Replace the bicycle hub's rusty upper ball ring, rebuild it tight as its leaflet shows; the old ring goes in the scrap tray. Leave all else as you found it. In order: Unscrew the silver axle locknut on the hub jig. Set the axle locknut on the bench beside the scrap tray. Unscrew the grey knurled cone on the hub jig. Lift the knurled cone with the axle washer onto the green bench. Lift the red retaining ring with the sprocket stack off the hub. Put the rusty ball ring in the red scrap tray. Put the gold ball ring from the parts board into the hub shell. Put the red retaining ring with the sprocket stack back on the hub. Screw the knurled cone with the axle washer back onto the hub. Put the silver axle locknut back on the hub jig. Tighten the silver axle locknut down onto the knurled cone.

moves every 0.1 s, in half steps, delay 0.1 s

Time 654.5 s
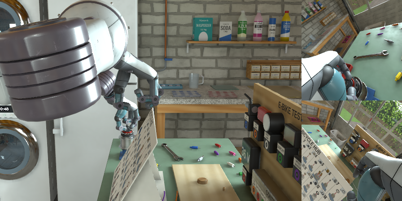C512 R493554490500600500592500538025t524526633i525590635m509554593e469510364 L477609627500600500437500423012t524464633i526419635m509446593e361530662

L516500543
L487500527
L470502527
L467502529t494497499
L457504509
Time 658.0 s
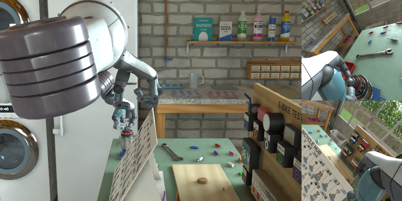C512 R493554491500600500592500538025t524526633i525590635m509554593e469510364 L476609630500600501437501422014t523464633i525415636m509446593e359530662

L536500529i500504499
L514500539i500501500
L487500529
L471502528t498498499
L467504529t494498498
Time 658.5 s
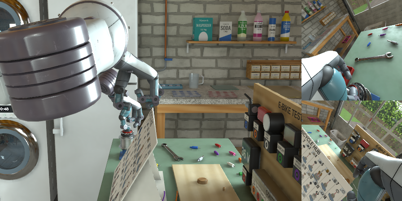C512 R493554490500600500592500538025t524526633i525590635m509554593e469510364 L480609633500600500437500423014t530467634i526419635m509446593e361530662

L457504509
L452504485t488494497
L477504475t491495498
L513502473t499499500
L531502471t502501501i500501500
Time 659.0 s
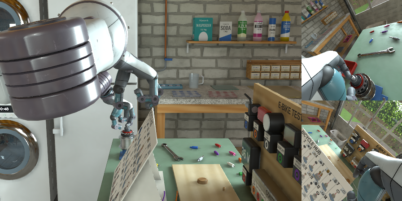C512 R493553491500600500592500538025t524526633i525590635m509554593e469510364 L472610633501600501437501422012t522464632i526418636m509446593e354528662

L532502469e540506498
L534502495i501504499
L536500529i501505498
L511500539i500501499
L485500531i500499500
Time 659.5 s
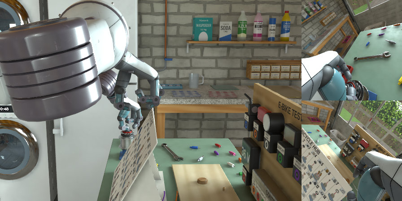C512 R493554490500600500592500538025t524526633i525590635m509554593e469510364 L481610632500600500437500423013t525466633i526420635m509446593e362530662

L473500527
L468502528t493498499
L456504507t491498499
L448504483
L468502479t486500499
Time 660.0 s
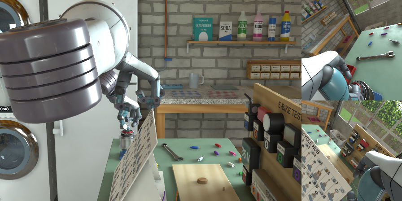C512 R494554489500600500593500538025t524526633i525590635m509554593e469510364 L476610633500600501437501422010t535462633i526419635m509446593e356528662

L502498479t490501499
L524500472t498501500i500502500
L530502466t501501500i500504499
L522504472t503501501
Li501507498
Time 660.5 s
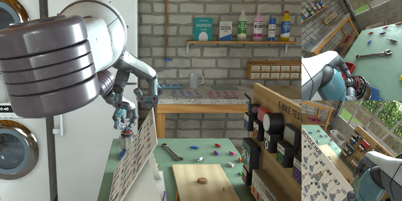C512 R493554491500600500592500538025t524526633i525590635m509554593e469510364 L476609629501600500437501422014t522465633i525414636m509446593e359530662

Lt501500500i500503499
L496498501i500499500
hold
hold
L519500523
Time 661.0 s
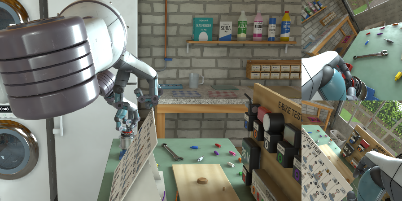C512 R493554490500600500592500538025t524526633i525590635m509554593e469510364 L477610627500600500437500423012t524465633i526420635m509446593e361530662

L532500541
L515500541
L486502528
L471500528
L469502529t494498499
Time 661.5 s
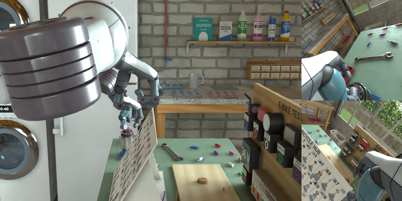C512 R494554490500600500593500538025t524526633i525590635m509554593e469510364 L480609633500600500437500423013t531466634i526419635m509446593e359530662

L477500509
L483498487t486498499
L488498487t484499498
Lt486500499
L496498501t491499498
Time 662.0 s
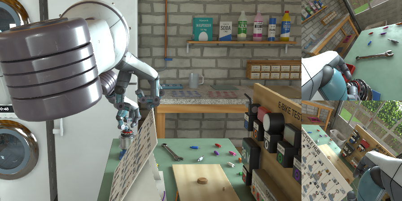C512 R493554491500600500592500538025t524526633i525590635m509554593e469510364 L477609633500600501437501422012t522464633i526419635m509446593e358529662

Lt498500500
Lt504501501
Lt506500501i500501500
Lt505496501i501504501
hold
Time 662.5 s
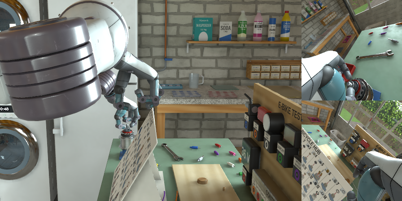C512 R493554490500600500592500538025t524526633i525590635m509554593e469510364 L477609633500600500437500423012t522465633i526419635m509446593e358529662

Lt501501500i500505500
Li500506499
Li500505500
Lt500500499i500501500
Lt501494498i501504497m500500498
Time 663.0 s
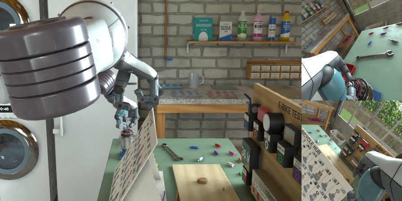C512 R493554490500600500592500538025t524526633i525590635m509554593e469510364 L477609633500600500437500423009t524465633i527426636m509446593e358529662

Lt502486495i503511493m500501496
Lt503479491i504519489
Lt503479490i504520488m500500496
Lt502477489i504522487m500500496
Lm500500496
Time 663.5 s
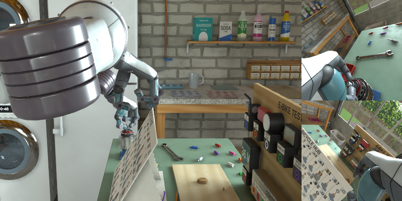C512 R493554490500600500592500538025t524526633i525590635m509554593e469510364 L477609632500600500437500423007t524463633i526425636m509446588e358529662

Lm500500496
Lm500500496
hold
Lm500500497
hold
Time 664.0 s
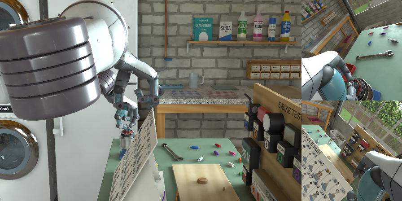C512 R493554490500600500592500538025t524526633i525590635m509554593e469510364 L477609632500600500437500423007t524463634i526425636m509446582e358529662

Lm500499498
L500502500500504500500
L500502500500516500500
L500502500500530500500
L500502500500538500500
L502502499499540498500
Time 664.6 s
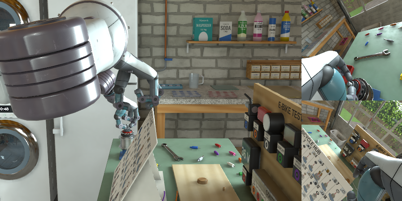C512 R493554490500600500592500538025t524526633i525590635m509554593e469510364 L476609633500600500427500432008t526463634i526425636m509445579e353528662

L502502499499542498500
L502502499499540498500
L503502498500532500500
L502500499500498500500
hold
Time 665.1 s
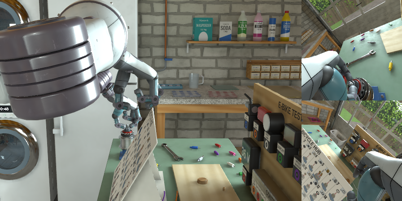C512 R493554491500600500592500538025t524526633i525590635m509554593e469510364 L476609633500600500410500456008t528463634i526425636m509445579e348526662

hold
hold
hold
hold
hold
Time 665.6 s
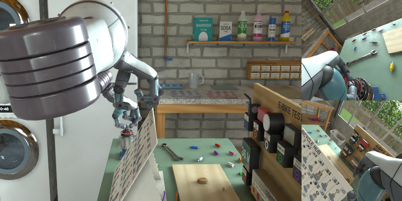C512 R493554491500600500592500538025t524526633i525590635m509554593e469510364 L476609633500600500413500450008t527463634i526425636m509445579e349526662

hold
Lt498478488m500499499
L500500500500500500500
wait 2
Lt498484493i503517491
Lt499495498i501505498
Lt500501500i500499500
L500498500
L500488500t500502500i500498500
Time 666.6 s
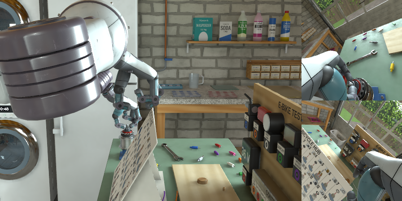C512 R493554490500600500592500538025t524526633i525590635m509554593e469510364 L476609633500600500413500450009t527463634i526425637m509444578e349526662

L500472500500500500500t500501500m500501502
L499454506500494500500t498503499i499495499m500501507
L498440514500486500500t498502499m500500507
L493442537500474500500t498500499m500500508
L488454565500466500500m500500507
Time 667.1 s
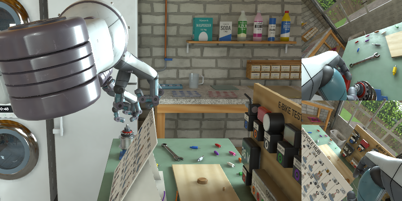C512 R493554490500600500592500538025t524526633i525590635m509554593e469510364 L476600634500600500416500446013t525466633i526420636m509445584e347524662

L483474586501462502500m500501506
L481486593501460502500
L481498593501460502500
L482506592500460500500m500500501
L483520586500460500500
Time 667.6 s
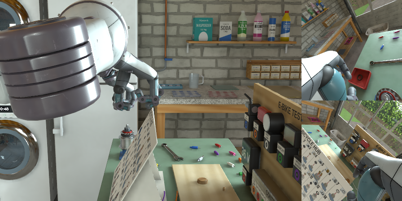C512 R493554490500600500592500538025t524526633i525590635m509554593e469510364 L472593654500600500438500422012t525465633i526419636m509446592e343522662

L484536581501460502500
L488558568503460500500
L490576554503460500500
L494588536503462500500
L495592524501462502500
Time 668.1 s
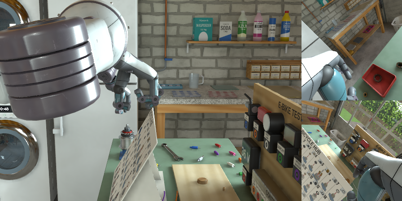C512 R493554490500600500592500538025t524526633i525590635m509554593e469510364 L468604673501600499469499405012t525465633i526419636m509446593e346524662

L498590511501464502500
L499582506503466500500
L498566501503478500500
L500546500503490500500
L500522500
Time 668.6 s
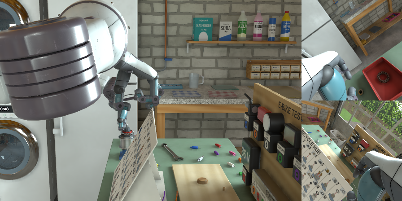C512 R493554490500600500592500538025t524526633i525590635m509554593e469510364 L467625677500600499498499400012t525465633i526419636m509446593e357533662

L499508498
hold
hold
L500520500
L500540500
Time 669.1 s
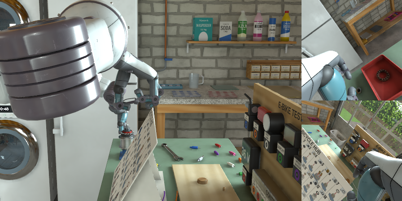C512 R493554490500600500592500538025t524526633i525590635m509554593e469510364 L467628677500600500499500400012t525465633i526419636m509446593e359535662

L500552500
L500548500e516510498
L498540501
L500526500
L500514500
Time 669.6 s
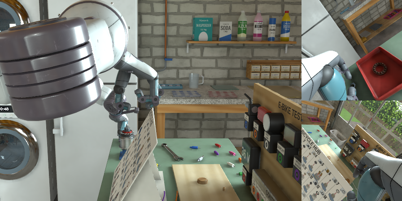C512 R493554490500600500592500538025t524526633i525590635m509554593e469510364 L467639677500600500499500400012t525465633i526419636m509446593e362537661

Lt499499501i500502500
Lt500495501i501506500
hold
Li501506500
Li501505500
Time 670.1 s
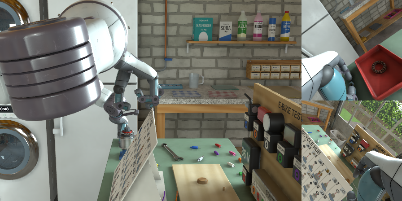C512 R493554490500600500592500538025t524526633i525590635m509554593e469510364 L467641677500600500499500400005t525461634i527424636m509446593e362538661

Lt500498500i501505500
Lt499497500i500506500
Lt500499499i500502499
Lt500498497i500503497m500500497
Lt501497497i501503497m500501496
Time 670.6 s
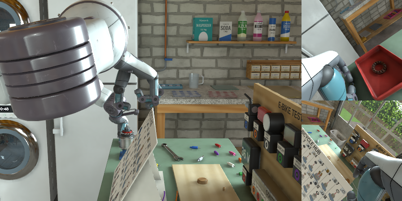C512 R493554490500600500592500538025t524526633i525590635m509554593e469510364 L467641677500600500499500400002t524460634i527429637m509446593e362538661

Lt501493498i501506498m500501496
Li501507498m500500496
Lt501492498i501507497m500500496
L500498500t501492497i501508496m500500496
L500478500500498500500
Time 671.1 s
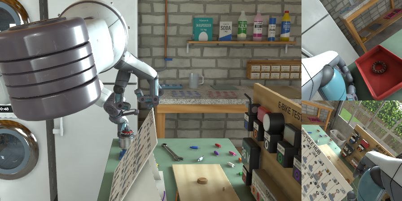C512 R493554490500600500592500538025t524526633i525590635m509554593e469510364 L467641677500600500499500400002t524460634i527429636m509446587e362538661

L502454499500496500500t501490496i502509495m500500496
L500424497500492500500
L499408496498488501500
L503392490498484501500m500499498
L504392482500484503500
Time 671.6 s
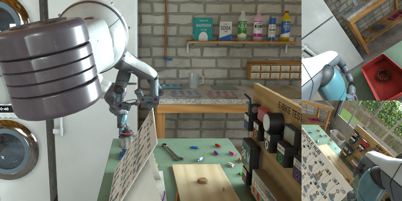C512 R493554490500600500592500538025t524526633i525590635m509554593e469510364 L467627677501600500504500400002t524460634i527429636m509446582e359534662

L506392474501484502500
L507396465501484502500m500499498e513482501
L512406445500484503500
L515424425500484503500
L518456405500484503500
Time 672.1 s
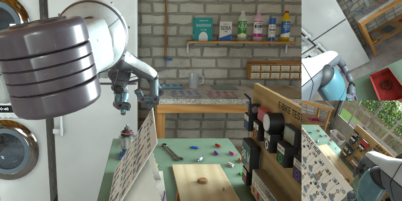C512 R493553491500600500592500538025t524526633i525590635m509554593e469509364 L469600669501600500518500402003t524460634i527429636m509445579e361530662

L521480396500486503500
L521498396500486503500e571522488
L520506402500486503500e572514487
L518514413498486501500e569498487
L515524422498488501500e565490487
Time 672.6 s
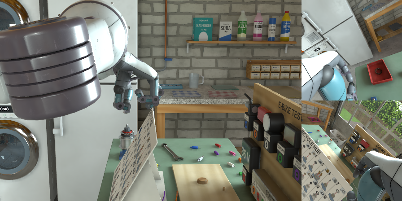C512 R493554490500600500592500538025t524526633i525590635m509554593e469510364 L474595641501600500532500405003t524460634i527429636m509445578e379534659

L510530446498490501500e549492489
L506536471e529504492
L503526490
hold
L498504501500500500500
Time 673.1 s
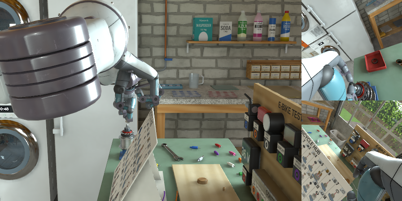C512 R493553490500600500592500538025t524526633i525590635m509554593e469510364 L476601632500600500537500407003t524460634i527429636m509445578e386533658

hold
hold
L501500502
L501502504
L499504506
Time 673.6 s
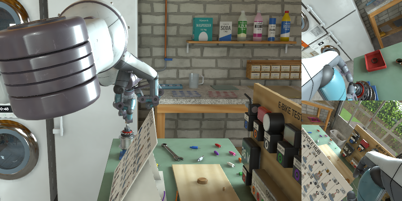C512 R493554490500600500592500538025t524526633i525590635m509554593e469510364 L476602632500600500537500407003t524460634i527429636m509445578e386533658

L500506503
L500508500
L500510500
L500510500
L500512500
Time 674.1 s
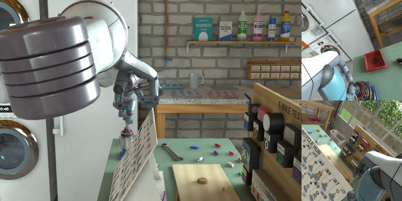C512 R493554490500600500592500538025t524526633i525590635m509554593e469510364 L476603632500600500537500407003t524460634i527429636m509445578e386534658

L500512500t503490496
L501510502
L501510502
L500500500
L501500502
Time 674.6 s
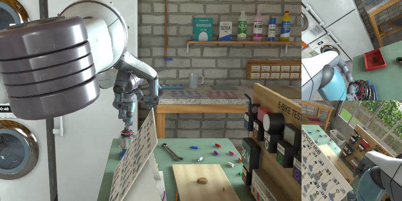C512 R493553490500600500592500538025t524526633i525590635m509554593e469510364 L476605632500600500537500407003t524460634i527429636m509445578e386535657

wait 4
Lt502491496i501508496
Lt501496499i500503499
Lt500501500i500499500
hold
L502504499t500501500
L500504497t500502500i500498500
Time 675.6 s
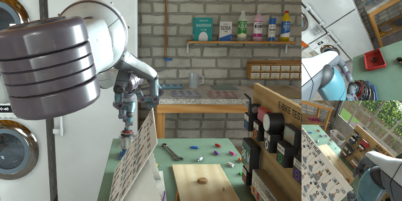C512 R493554490500600500592500538025t524526633i525590635m509554593e469510364 L476605632500600500537500407004t524461634i527429636m509445578e386535657

Lt501503500i500497500
L499500498t501496499i500501499m500501515
Lt500492499i499501499
hold
Lt500496498i500504498m500499502
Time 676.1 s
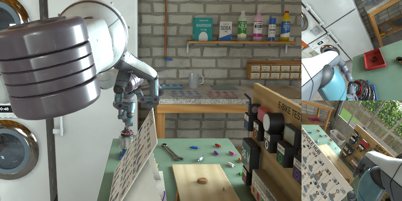C512 R493554490500600500592500538025t524526633i525590635m509554593e469510364 L476606632500600500537500407002t524459634i527427636m509446592e386535657

Li501505498m500500498
hold
Lt501496498i501505498m500500497
Lt501495498
hold
Lt501493497i501506497m500500498
